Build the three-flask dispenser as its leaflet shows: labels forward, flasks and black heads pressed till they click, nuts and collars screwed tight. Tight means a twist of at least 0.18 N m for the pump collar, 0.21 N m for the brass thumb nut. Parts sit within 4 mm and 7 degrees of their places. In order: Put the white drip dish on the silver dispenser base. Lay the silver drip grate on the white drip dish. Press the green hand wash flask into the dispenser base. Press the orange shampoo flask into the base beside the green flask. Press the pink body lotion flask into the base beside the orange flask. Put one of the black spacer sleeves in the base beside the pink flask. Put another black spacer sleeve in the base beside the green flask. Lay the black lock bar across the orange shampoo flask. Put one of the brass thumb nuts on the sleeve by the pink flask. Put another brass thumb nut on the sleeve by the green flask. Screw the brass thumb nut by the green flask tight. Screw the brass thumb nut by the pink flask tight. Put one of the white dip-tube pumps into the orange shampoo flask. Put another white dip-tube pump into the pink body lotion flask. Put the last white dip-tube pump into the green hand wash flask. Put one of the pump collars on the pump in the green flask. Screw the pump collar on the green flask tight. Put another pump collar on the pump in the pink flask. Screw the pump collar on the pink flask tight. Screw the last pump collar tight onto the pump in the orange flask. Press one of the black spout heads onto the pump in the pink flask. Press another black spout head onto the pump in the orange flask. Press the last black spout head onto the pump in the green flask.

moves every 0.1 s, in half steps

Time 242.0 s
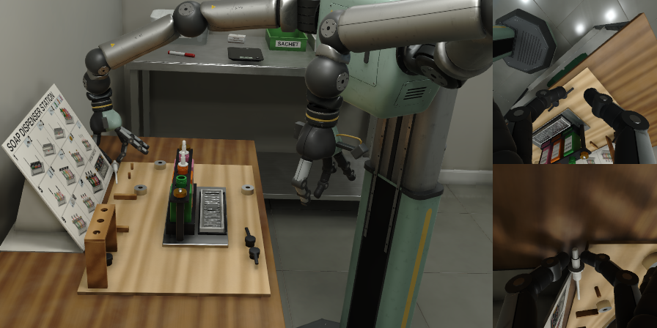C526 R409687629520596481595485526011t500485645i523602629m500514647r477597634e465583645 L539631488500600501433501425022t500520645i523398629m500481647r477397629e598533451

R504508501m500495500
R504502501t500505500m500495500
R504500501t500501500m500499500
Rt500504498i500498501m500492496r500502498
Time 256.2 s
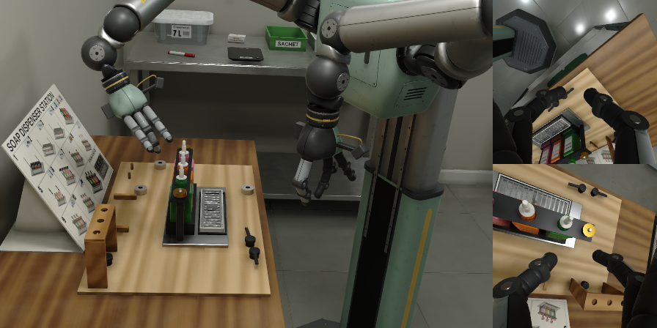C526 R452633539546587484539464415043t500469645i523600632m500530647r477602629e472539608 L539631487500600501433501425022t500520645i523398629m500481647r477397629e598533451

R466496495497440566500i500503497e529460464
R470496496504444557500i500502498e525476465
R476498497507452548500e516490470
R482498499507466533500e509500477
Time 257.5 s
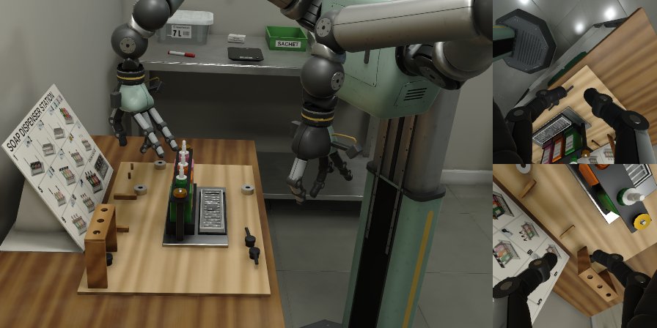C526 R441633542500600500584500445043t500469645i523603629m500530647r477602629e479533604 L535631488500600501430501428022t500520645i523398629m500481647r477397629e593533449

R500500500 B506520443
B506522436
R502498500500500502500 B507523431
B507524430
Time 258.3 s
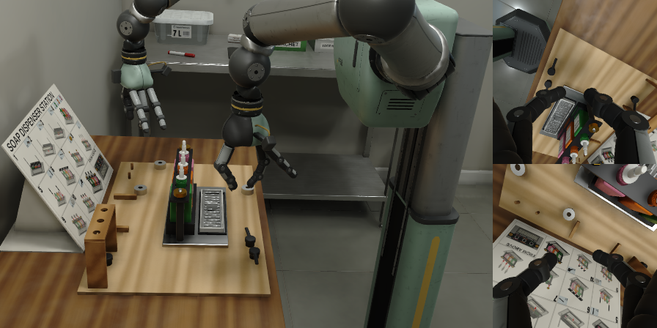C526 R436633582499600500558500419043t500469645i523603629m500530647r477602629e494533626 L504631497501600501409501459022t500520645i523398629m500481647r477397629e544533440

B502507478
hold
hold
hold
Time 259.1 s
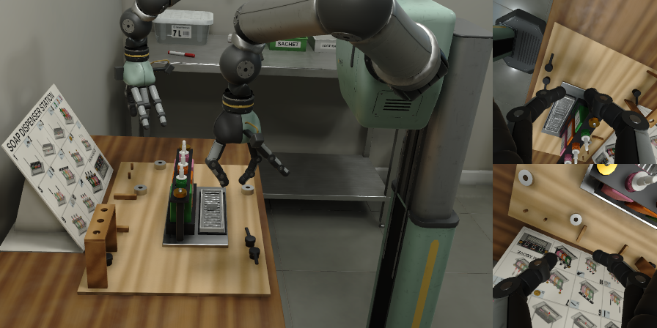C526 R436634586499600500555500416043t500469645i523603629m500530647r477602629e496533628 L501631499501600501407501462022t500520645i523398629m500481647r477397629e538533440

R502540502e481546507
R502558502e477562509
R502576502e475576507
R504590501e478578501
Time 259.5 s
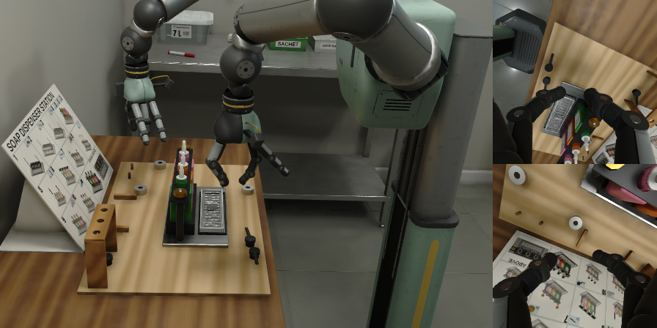C526 R436646586499600500555500416043t500469645i523603629m500530647r477602629e491545630 L501631499501600501407501462022t500520645i523398629m500481647r477397629e538533440

R502594500e481578493
R502592500e485578494
R504582501
R504568501
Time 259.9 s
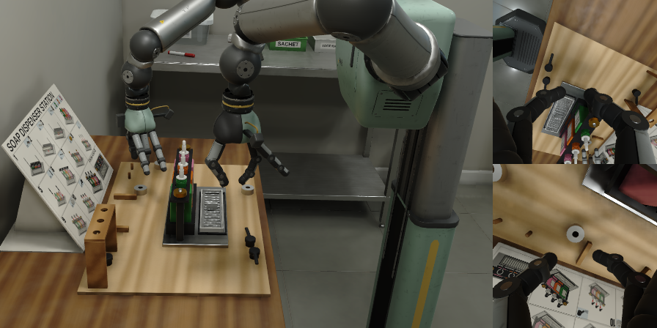C526 R436666586500600500555500416043t500469645i523603629m500530647r477602629e488560630 L501631499501600501407501462022t500520645i523398629m500481647r477397629e538533440

R502546500
R502526502
R502510502
hold
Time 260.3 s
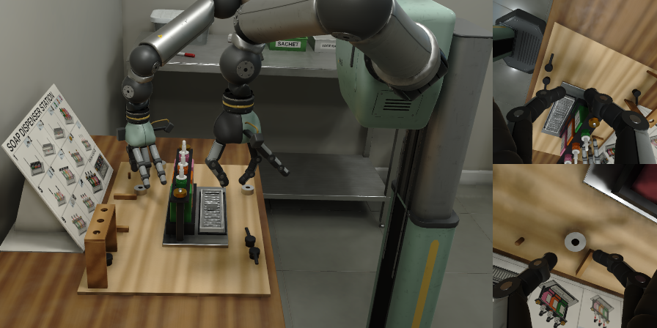C526 R436674586499600500555500416043t500469645i523603629m500530647r477602629e488565628 L501631499501600501407501462022t500520645i523398629m500481647r477397629e538533440

hold
R504498503
R504500503
R502508502
R502516502
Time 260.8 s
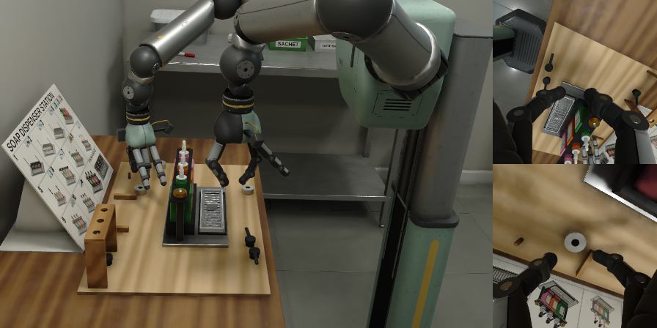C526 R436675586499600500555500416043t500469645i523603629m500530647r477602629e488566628 L501631499501600501407501462022t500520645i523398629m500481647r477397629e538533440

R504528503
R504536503
R504538503e499544492
R502532500t500502500m500498500e503540492
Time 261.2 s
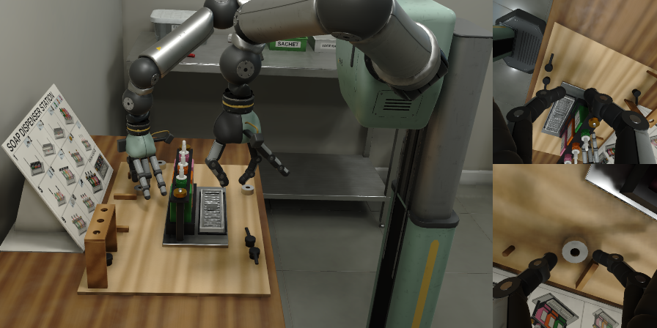C526 R436682586500600500555500416043t500469645i523603629m500530647r477602629e488572627 L501631499501600501407501462022t500520645i523398629m500481647r477397629e538533440

R504524503t500506500m500495500e499526490
R504514503m500495500
Rt500506500m500495500
Rt500502499m500497499
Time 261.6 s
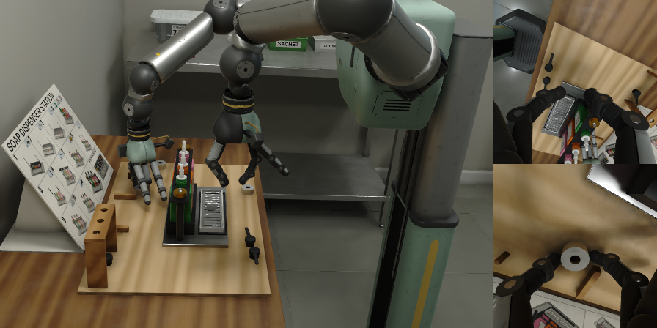C526 R436685586499600500555500416033t500474645i523603629m500525647r477602629e488575627 L501631499501600501407501462022t500520645i523398629m500481647r477397629e538533440

R502498500t500507498i500497503m500489497r500498502
Rt500513496i500494505m500480493r500495504
Rt500516495i500494505m500476491r500494505
R502498502i500494505r500494505
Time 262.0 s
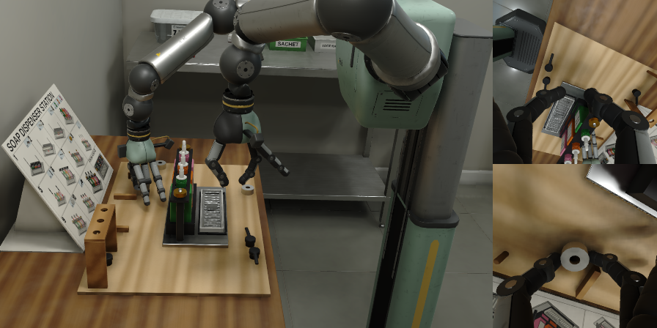C526 R436686586499600500555500416029t500476645i523597634m500522646r477598633e488575626 L501631499501600501407501462022t500520645i523398629m500481647r477397629e538533440

R502496502t500516494i500494505m500477491r500494505
R502488502i500494505r500493505
R504474503i500494504r500493504
R504452503m500476491r500493504
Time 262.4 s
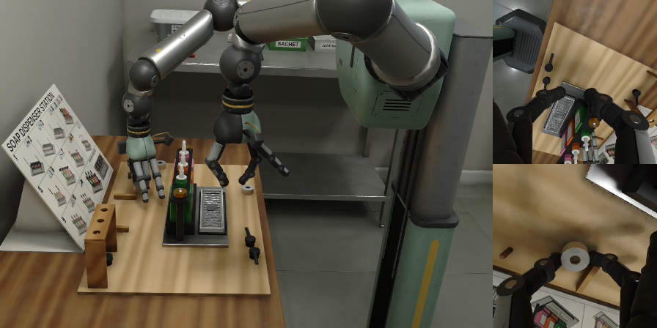C526 R436682586499600500555500416029t500476644i523590639m500523646r477589639e488574627 L501631499501600501407501462022t500520645i523398629m500481647r477397629e538533440

R504434503i500497502r500493504
R502412502i500496502r500493504
R504402499498496498500r500493504
R509396491500486498500i500497502r500494503e507432505
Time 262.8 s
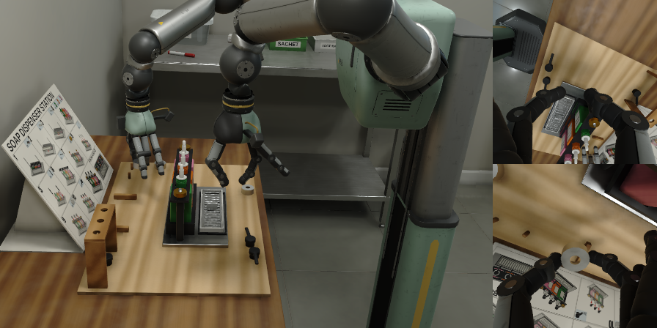C526 R436663585500600499557500418029t500476644i523585642m500523646r477581643e488563631 L501631499501600501407501462022t500520645i523398629m500481647r477397629e538533440

R519398479500472500500i500496502r500495502e509430493
R532400460500450500500e512428484
R544404446500430500500
R552418433500416500500i500498501
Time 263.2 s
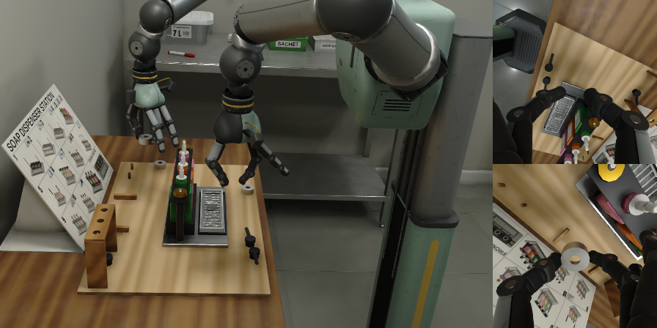C526 R444642576499600499586501449029t500476644i523582644m500523646r477577645e491546630 L501631499501600501407501462022t500520645i523398629m500481647r477397629e539533440

R557438427500410498500
R557464427500408498500i500498501
R557482427500408500500
R557492427500408500500e514472441
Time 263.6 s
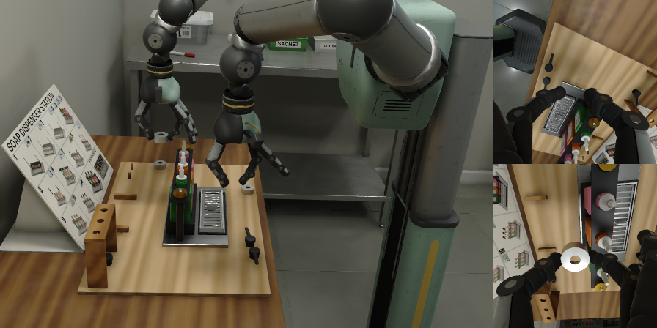C526 R456635559500600500599500515029t500476644i523580644m500523646r477577645e494537620 L501631499501600501407501462022t500520645i523398629m500481647r477397629e538533440

R555496427500408500500e517474440
R554498431498412500500e516480442
R549500438498420500500
R539502455498438500500
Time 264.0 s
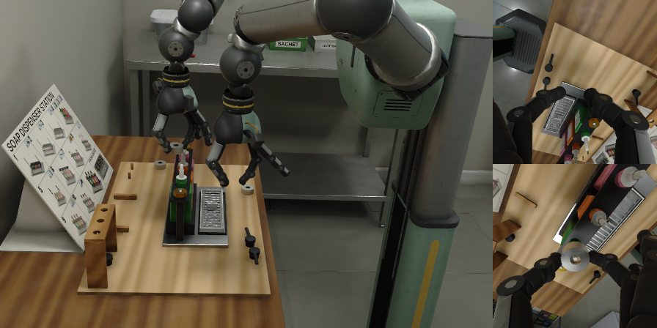C526 R467635544500600500571500571029t500476644i523580645m500523646r477577645e498531608 L501631499501600501407501462022t500520645i523398629m500481647r477397629e538533440

R529508470498458500500
R514514486500478500500
R507518497500492500500
R502512502
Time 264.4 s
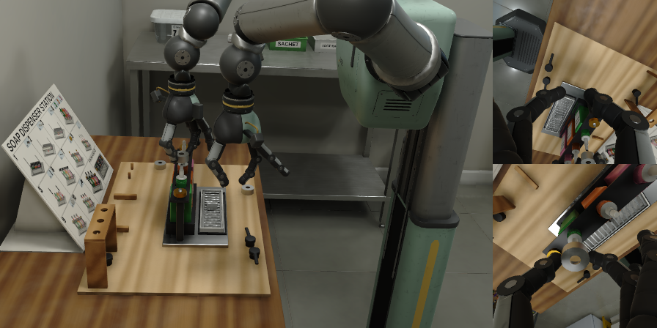C526 R469638541500600500559500580029t500476644i523580645m500523646r477577645e499532604 L501631499501600501407501462022t500520645i523398629m500481647r477397629e538533440

hold
hold
hold
R504502501
R504508501
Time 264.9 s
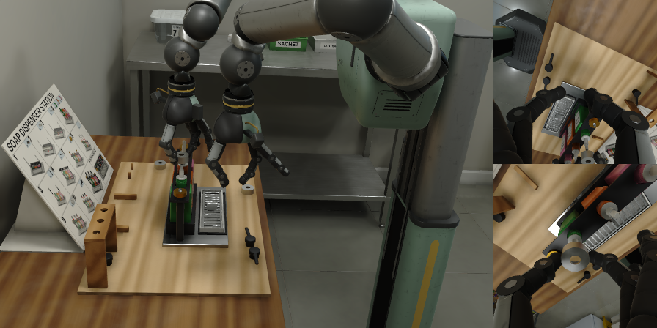C526 R469639541500600500560500580029t500476644i523580645m500523646r477577645e498533604 L501631499501600501407501462022t500520645i523398629m500481647r477397629e538533440

R504516501502500500500
R502520502
R502524502
R504526503
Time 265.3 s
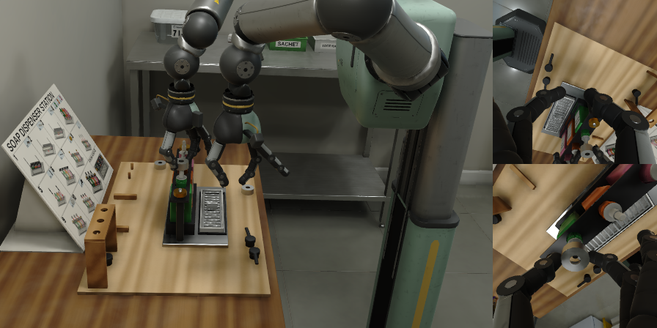C526 R469643541500600501560499580029t500476644i523580645m500523646r477577645e498535602 L501631499501600501407501462022t500520645i523398629m500481647r477397629e538533440

R504526503
R504524503
R502518502
R502510502
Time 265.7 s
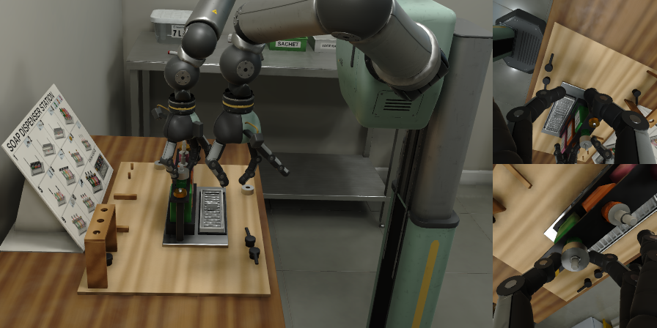C526 R469649541500600501560499580029t500476644i523580645m500523646r477577645e496539601 L501631499501600501407501462022t500520645i523398629m500481647r477397629e538533440

hold
hold
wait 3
R501498504
hold
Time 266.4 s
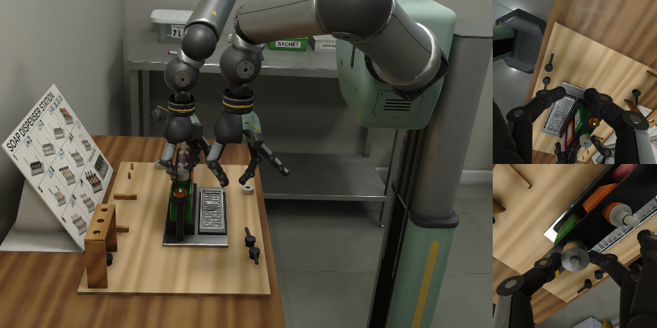C526 R469649541500600501560499580029t500476644i523580645m500523646r477577645e496539601 L501631499501600501407501462022t500520645i523398629m500481647r477397629e538533440

hold
hold
R502500502
R502502502500508500500
R502502502500544500500
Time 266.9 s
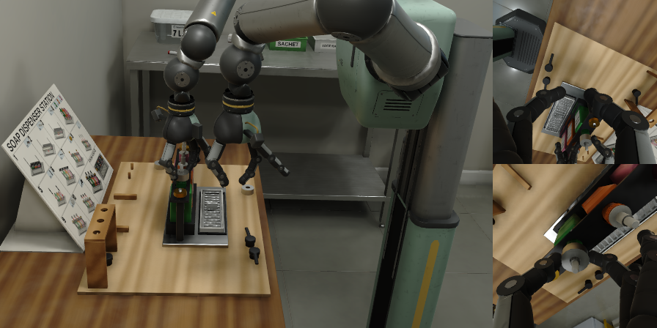C526 R469650541500600501562499579028t500476644i523580645m500522646r477577645e496540601 L501631499501600501407501462022t500520645i523398629m500481647r477397629e538533440

R502500500500584500500
R502498500500604500500e489528508
R502498500500610500500
R502498500500608500500
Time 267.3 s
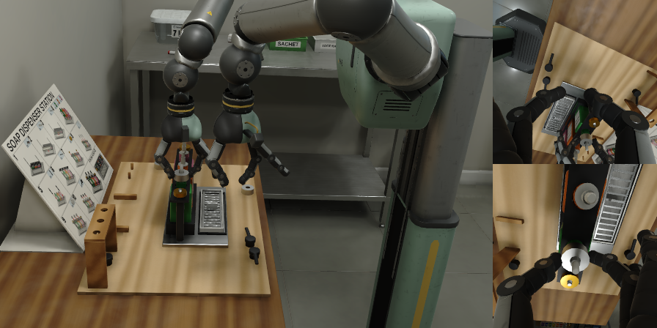C526 R469650541501600500598499519028t500477644i523580645m500522646r477577645e493545604 L501631499501600501407501462022t500520645i523398629m500481647r477397629e538533440

R502498500500608500500
R502498500500608500500
R500498500500608500500
R500498500500608500500e495516503
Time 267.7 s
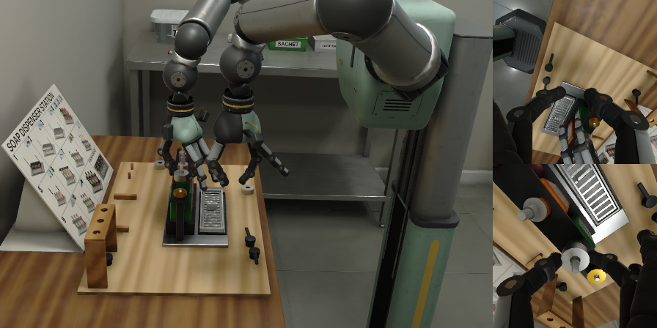C526 R469650541501600500582499442028t500477644i523580645m500522646r477577645e491553607 L501631499501600501407501462022t500520645i523398629m500481647r477397629e538533440

R500498500500608502500e498508502
R500498502500608502500e500500500
R500498502500608500500e500504502
R500498502500608500500e500500500
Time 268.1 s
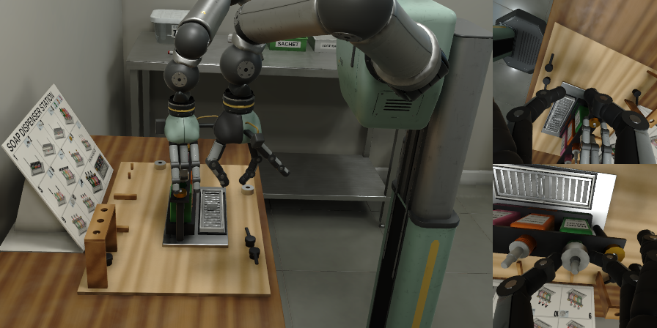C526 R469650541500600499515499401028t500476644i523580645m500522646r477577645e491554608 L501631499501600501407501462022t500520645i523398629m500481647r477397629e538533440

R500498502500610500500e500500500
R500498502500610502500e500500498
R499498504500608502500e500502500
R499498504500608500500e500500498
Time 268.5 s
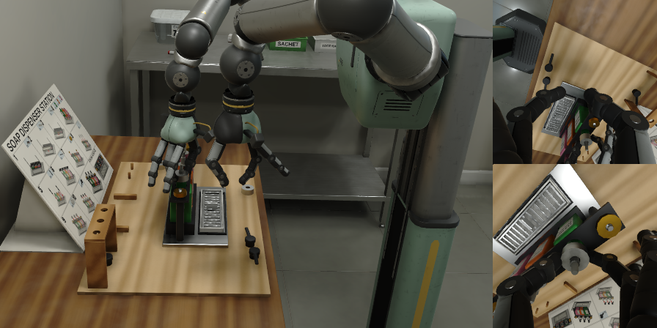C526 R469650541499600499438499422028t500476644i523580645m500522646r477577645e490554609 L501631499501600501407501462022t500520645i523398629m500481647r477397629e538533440

R499498504500602500500t500512497i500499500m500482494
R499498504500566500500t500504499m500494498
R499496504500516502500t500499500i500501500m500501500
R501496504500458502500i500501500e505482495
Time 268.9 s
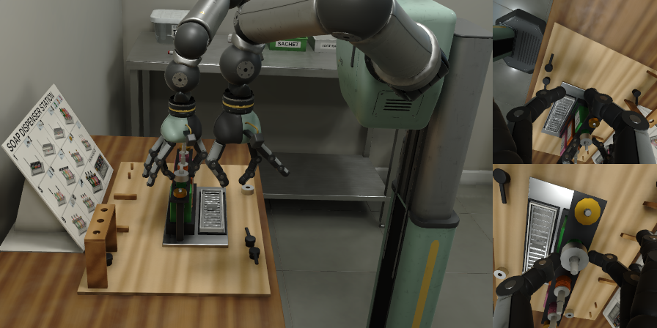C526 R469650541499600499409499459031t500475645i523579645m500523646r477577645e490555609 L501631499501600501407501462022t500520645i523398629m500481647r477397629e538533440

R501498504500414502500m500501500
R502496502502394500500t500500499m500501500
R502496500502390500500t500498500i500501499m500503500r500502499e510470483
R502496500500390500500t500497500m500504500
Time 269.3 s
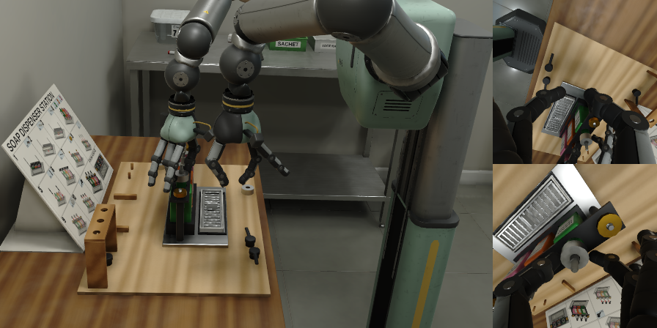C526 R469650541499600499458499409034t500473644i523580644m500525646r477578645e492549607 L501631499501600501407501462022t500520645i523398629m500481647r477397629e538533440

R504496503500390500500t500497500m500503500
R503496505500392500500t500498500m500501500e513470482
R502498502500392502500i500510494r500510495
R502496502500390502500i500515491r500516491
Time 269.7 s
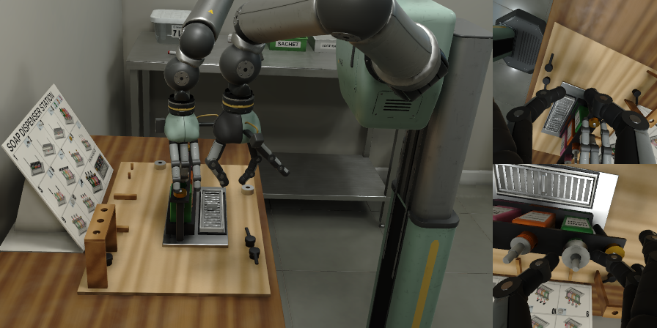C526 R469649541499600499537499407039t500471644i523583643m500528646r477581643e494542604 L501631499501600501407501462022t500520645i523398629m500481647r477397629e538533440

R504498503502390500500t500499500i500516490m500501500e518470476
R502498502502390500500i500511492r500511492e513480482
R502498502500392500500i500507494r500509494e503498494
R502498502500394500500r500507495e500502500
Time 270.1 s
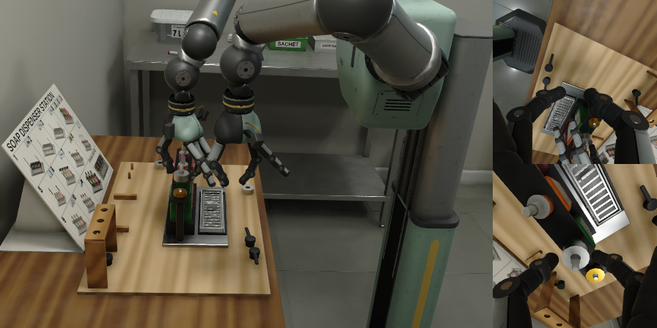C526 R469649541499600500593500464040t500470644i523598633m500528646r477598633e497538602 L501631499501600501407501462022t500520645i523398629m500481647r477397629e538533440

R501500504500392500500r500505496e500502498
R504500503500390500500e498506498
R504500501500392500500t500501500i500505496m500499500e499506496
R502500500500390500500t500504500m500495500e498506498
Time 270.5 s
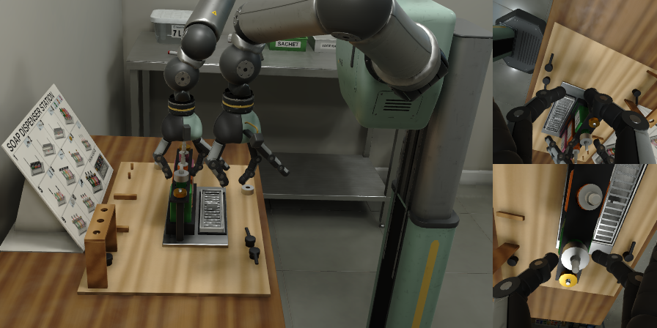C526 R469650541500600500590500543041t500470644i523599633m500528646r477602629e497538602 L501631499501600501407501462022t500520645i523398629m500481647r477397629e538533440

R502500502500400502500e498504498
R504498503500436502500t500504500m500495500
Rt500504500m500496500
R502498502t500502500i500501499m500495499r500499501
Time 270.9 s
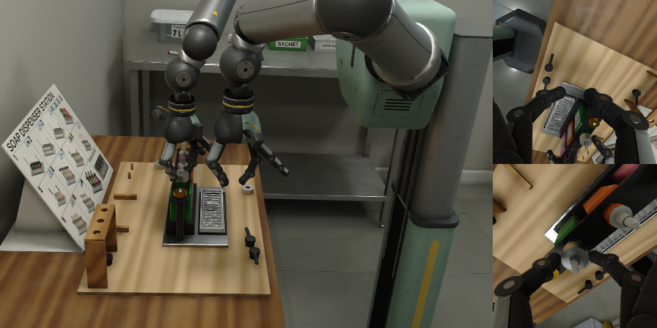C526 R469650541499600500560501580032t500474644i523601630m500524647r477603629e497538601 L501631499501600501407501462022t500520645i523398629m500481647r477397629e538533440

Rt500507498i500498501m500486496r500495504
R502498502500508500500t500513496i500495504m500478492r500494505
R502498502500544500500t500514495i500493505m500477491r500494505
R502498502500586500500t500516495i500495504m500476491r500494505
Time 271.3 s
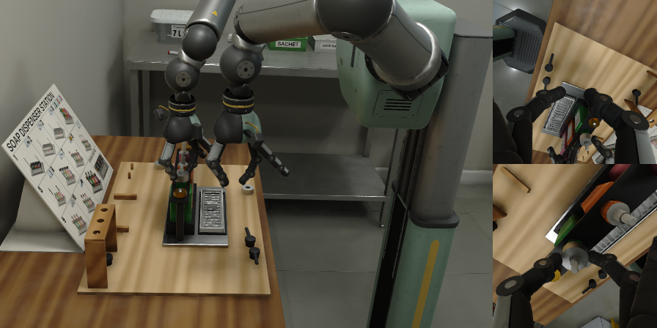C526 R469650541499600500570501571028t500476644i523593637m500522646r477597634e496539602 L501631499501600501407501462022t500520645i523398629m500481647r477397629e538533440

R502498502500604500500i500497502r500494505
R502500502500606500500i500499501r500493505
R502500502498608500500m500476490r500493504
R502500502500608500500i500498501m500475490r500496503
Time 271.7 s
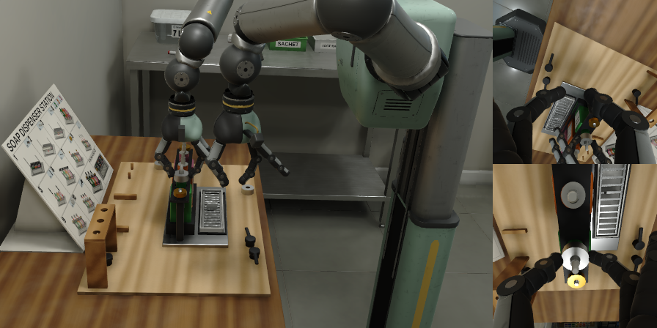C526 R469650541499600500600501500028t500477644i523590639m500522646r477589640e493547606 L501631499501600501407501462022t500520645i523398629m500481647r477397629e538533440

R502500502500610500500i500499501r500495503
R502500502500608500500i500498501e493528503
R502500502500610500500i500498501r500499501
R502500502500610500500r500499500e498512498
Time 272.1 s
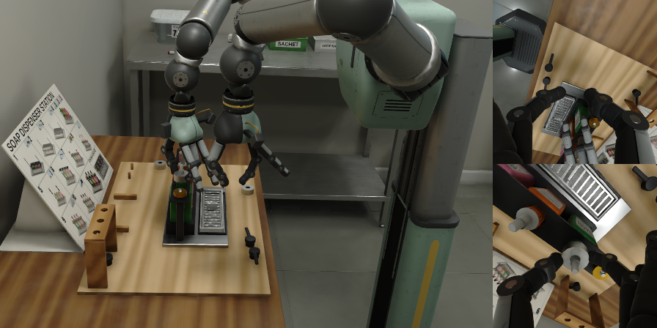C526 R469650541499600500568501427028t500477644i523587641m500522646r477585642e491553608 L501631499501600501407501462022t500520645i523398629m500481647r477397629e538533440

R500500502498608500500i500497502e501498496
R502500502500608500500i500497502r500500499e501500496
R502500502500610500500r500497501e501500496
R500500502498610500500i500499500r500495502e498508500
